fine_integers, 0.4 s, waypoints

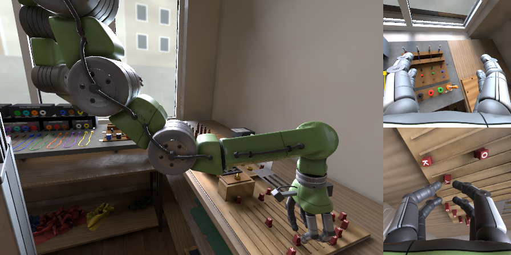R 490 -522 55, 14 -10 -98, 61 79 0, 20, tips 18 -18 147, 18 18 147, -18 19 146, -18 -19 147. L 498 571 352, 59 52 -62, 78 -57 26, 126, tips 18 74 147, 18 -74 147, -18 -74 147, -18 74 147. Base. Camera 3 -591 425, 65 71 -27, 75 -66 5
48967,-52163,5526,9538,28150,-785,2023,1843,-1816,14672,1842,1807,14703,-1842,1886,14645,-1842,-1863,14665,49844,57110,35246,-23137,-13535,-12793,12610,1842,7400,14657,1842,-7406,14655,-1842,-7406,14654,-1842,7407,14654,0,0,0

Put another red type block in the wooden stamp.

49042,-51963,4214,9416,28200,-778,352,1843,-976,14673,1842,841,14613,-1842,1126,14650,-1842,-1067,14670,49840,57120,35242,-23135,-13540,-12805,12610,1842,7401,14657,1842,-7409,14653,-1842,-7409,14653,-1842,7408,14653,-14,0,0
